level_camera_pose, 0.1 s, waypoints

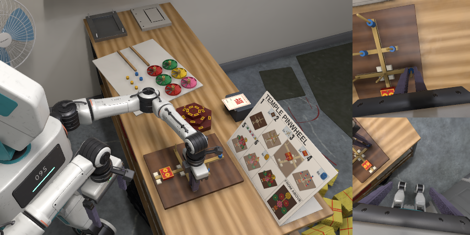R -206 924 511, 0 100 0, -44 0 -90, 128. L 63 1123 701, 0 100 0, 36 0 -93, 17. Base. Camera 1160, 0 73 69, 100 0 0
R448731378500600500456500410128 L516781425500600500536500407017 B500500500

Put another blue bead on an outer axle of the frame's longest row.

L516781425500600500537500407030
